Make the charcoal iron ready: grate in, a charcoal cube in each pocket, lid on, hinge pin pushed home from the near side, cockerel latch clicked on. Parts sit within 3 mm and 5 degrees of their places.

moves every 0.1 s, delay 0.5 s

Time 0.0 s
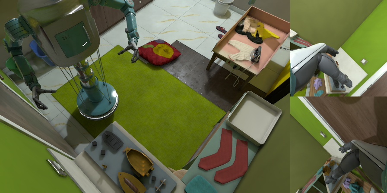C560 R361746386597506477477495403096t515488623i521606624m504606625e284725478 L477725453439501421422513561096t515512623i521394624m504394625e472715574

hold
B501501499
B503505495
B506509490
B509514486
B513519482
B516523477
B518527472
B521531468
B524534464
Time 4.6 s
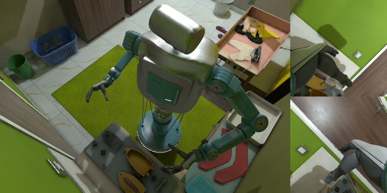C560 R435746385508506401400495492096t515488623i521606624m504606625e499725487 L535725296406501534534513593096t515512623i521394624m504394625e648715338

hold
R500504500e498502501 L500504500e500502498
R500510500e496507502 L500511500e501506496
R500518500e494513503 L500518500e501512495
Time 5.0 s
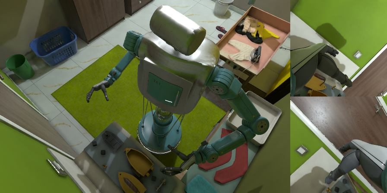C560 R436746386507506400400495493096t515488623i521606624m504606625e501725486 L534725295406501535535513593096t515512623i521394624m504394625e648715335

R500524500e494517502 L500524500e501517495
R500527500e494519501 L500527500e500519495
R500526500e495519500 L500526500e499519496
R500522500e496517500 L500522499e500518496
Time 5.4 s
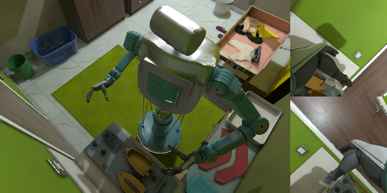C560 R436747386507506400400495493096t515488623i521606624m504606625e500727487 L534726295406501535535513593096t515512623i521394624m504394625e648716335

R500520500e496516501 L500520499e500517497
R500519500e496516501 L500519500e501517497
R500520500e496517501 L500521501e501518497
R500521500e496517501 L500522500e501518496
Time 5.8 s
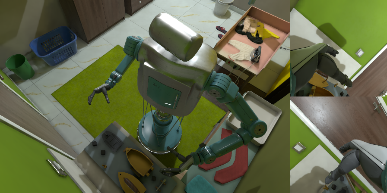C560 R436756386507506400400495493096t515488623i521606624m504606625e498732487 L534735295406501535535513593096t515512623i521394624m504394625e648722333

R500520500e495516501 L500520500e501517496
R500515500e496514502 L500514500e502515496
R500508500e496508503 L500507501e502508496
hold
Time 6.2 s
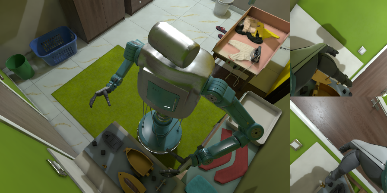C560 R436766385507506400400495493096t515488623i521606624m504606625e496741487 L534745295406501535535513593096t515512623i521394624m504394625e648731332

hold
hold
hold
hold
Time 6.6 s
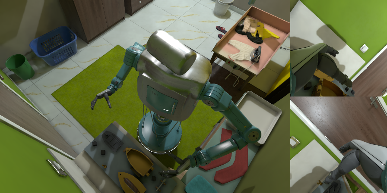C560 R436773385507506400400495493096t515488623i521606624m504606625e495746488 L534752295406501535535513593096t515512623i521394624m504394625e649737330

hold
R500500500i499500500m500490500
Ri497500500m500466493
Ri495500500m501445471
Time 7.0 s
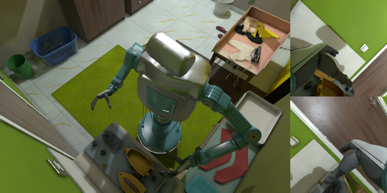C560 R436774385507506400400495493096t515488623i521606624m504606625e494747488 L534752295406501535535513593096t515512623i521394624m504394625e649737330

Ri495500500m502449457
Rm502471460
hold
Rm500497491
Rm500499494
